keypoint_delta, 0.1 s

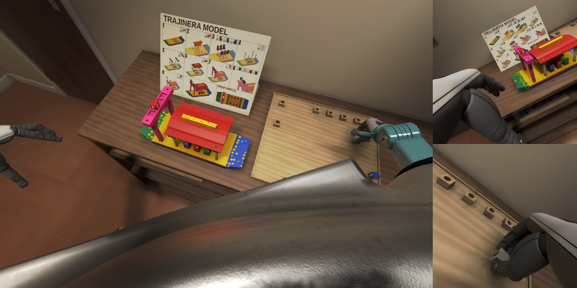R 541 648 358, 2 100 3, 53 -3 85, 17, tips 15 30 124, 21 62 125, 4 62 125. L -415 417 173, 29 96 -8, -27 0 -96, 96, tips 15 12 123, 21 -106 124, 4 -106 125. Base. Head -17 63. Camera 680, 0 89 45, 100 0 0

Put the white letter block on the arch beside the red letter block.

R498497500507499514491501487t501512496i500494498m500496499 L500500500500500500500500500 E501499
